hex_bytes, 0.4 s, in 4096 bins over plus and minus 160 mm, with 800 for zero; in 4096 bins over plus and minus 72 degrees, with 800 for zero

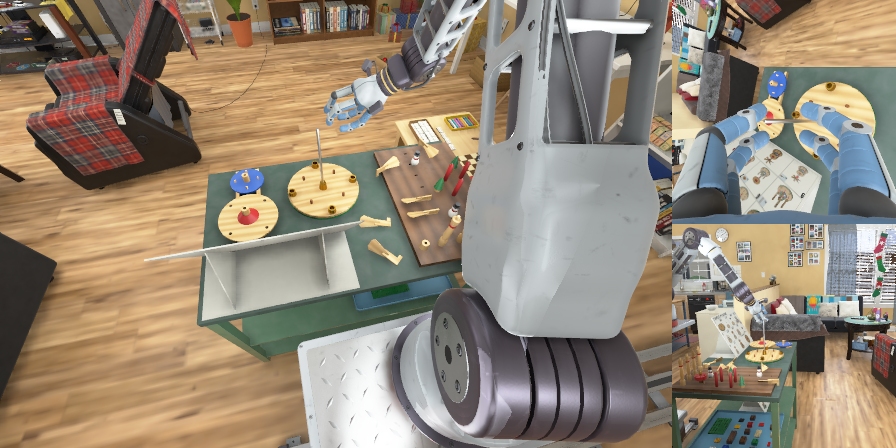R 1 430 643, -74 67 12, 65 65 40, 37, tips 18 -26 147, 18 27 146, -18 26 147, -18 -26 147. Base. Camera 704, 0 82 57, 100 0 0

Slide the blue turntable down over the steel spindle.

8245F386979693C453B51800800800800800800800800800800800800800800800
